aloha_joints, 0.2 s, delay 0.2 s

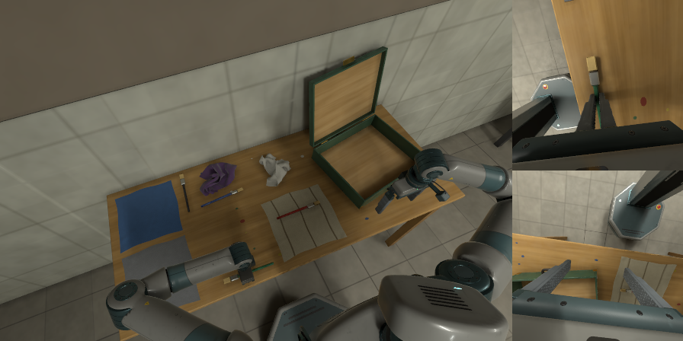R joints 57 73 -39 141 -81 109 -114, 371 -368 249, 0 0 -100, 0 100 0, 128. L joints 75 50 -108 133 63 -76 -4, 397 225 12, -1 0 -100, 100 -3 -1, 10. Torso joints 737. Base. Camera 139 231 1168, 52 -16 -84, -36 -93 -4
[1.312, 0.874, -1.879, 2.324, 1.098, -1.331, -0.071, 0.08, 0.999, 1.266, -0.687, 2.459, -1.413, 1.905, -1.996, 1.00, 0.737, 0.000, 0.000, 0.000]

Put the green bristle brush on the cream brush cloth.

[1.347, 0.873, -1.858, 2.347, 1.146, -1.356, -0.064, 0.05, 0.999, 1.267, -0.687, 2.459, -1.414, 1.905, -1.996, 1.00, 0.737, 0.000, 0.000, 0.000]
